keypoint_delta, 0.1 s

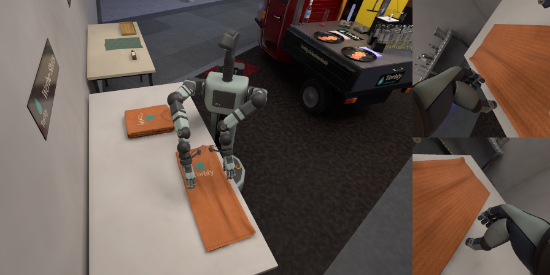R -30 1090 811, 1 100 0, 30 0 -95, 47, tips 13 10 104, 18 69 105, 3 69 105, -11 70 102. L 167 1089 877, 0 100 1, -31 -1 95, 46, tips 12 -10 105, 18 -69 105, 3 -69 106, -11 -69 102. Base. Camera 1196, 3 68 73, 100 -5 0

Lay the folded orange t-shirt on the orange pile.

R501514500499500504503500495t500496500i500504500m500504500r500503500 L500514500498499504502500495t500503500i500497500m500497500r500497500 B500500500
